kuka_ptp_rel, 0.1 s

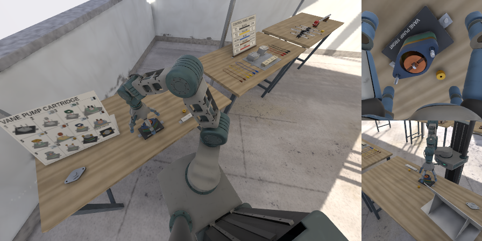R joints 42 -88 25 100 4 56 27, 469 163 96, 2 -4 -100, 96 27 1, 160, tips 0 -93 157, 92 0 157, 0 92 158, -92 0 157. Torso joints 578. Base. Camera 5 134 718, 51 -23 -83, -41 -91 0

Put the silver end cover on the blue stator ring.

PTP_REL {A1 -0.85, A2 -0.42, A3 -0.79, A4 -0.43, A5 0.73, A6 0.12, A7 1.15}
GRIP(141.9)
SET_thumb({thumb_x 0.0, thumb_y 1.3, thumb_z 0.3})
SET_index({index_x -1.0, index_y 0.0, index_z 0.2})
SET_middle({middle_x 0.0, middle_y -1.0, middle_z 0.3})
SET_ring({ring_x 1.5, ring_y 0.0, ring_z 0.2})
